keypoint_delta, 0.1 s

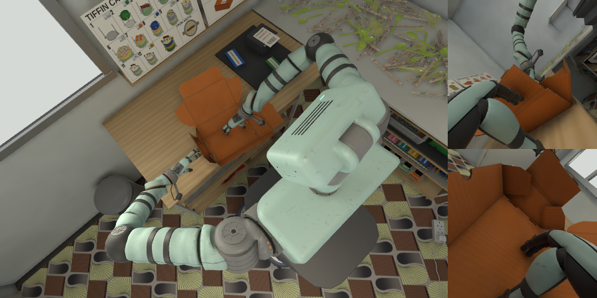R -36 991 462, -1 100 0, -95 -1 -32, 74, tips 12 -5 104, 18 82 105, 3 81 104. L -208 941 300, 39 80 45, -50 60 -63, 81, tips 13 9 104, 18 -84 106, 3 -88 105. Base. Camera 1764, -8 93 35, 100 9 0

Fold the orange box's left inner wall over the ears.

R500507500498499498507501501t501502500i500500500m501502502 L532494493504501488470508514t500500500i500496499m500500500 B500500500
